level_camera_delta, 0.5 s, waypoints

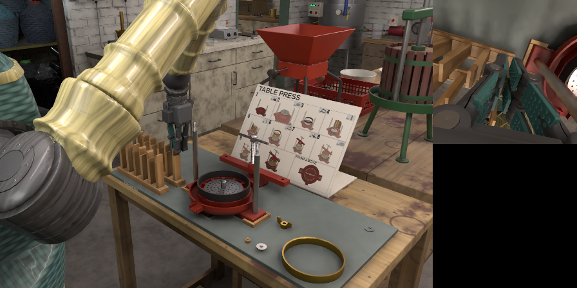R -122 510 1186, 0 100 0, 71 0 -71, 6. Base. Camera 652, 0 39 92, 100 0 0

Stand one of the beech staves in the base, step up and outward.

R501448477500509500494 B500500500
